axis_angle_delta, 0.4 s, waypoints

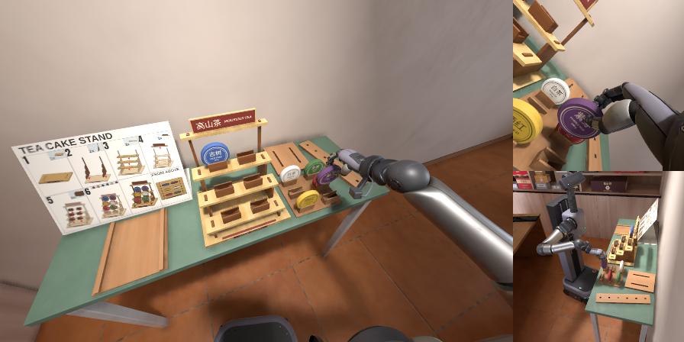R 495 -284 180, 40 10 -91, 88 23 41, 14, tips 13 26 104, 19 53 105, 6 52 105, -9 35 48. Base. Head -5 45. Camera 131 -10 559, 70 -6 -71, -9 -100 0

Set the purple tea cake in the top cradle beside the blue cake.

position: 0.2 10.9 5.0; rotation: 0.17 -0.79 0.59 1.5; gripper: 0.0; thumb: 0.2 1.3 -0.4; index: 0.0 -0.4 -0.1; middle: -0.1 -0.6 -0.3; ring: 0.0 0.1 -0.1
base: 0.0 0.0 0.0
head: -0.1 0.0
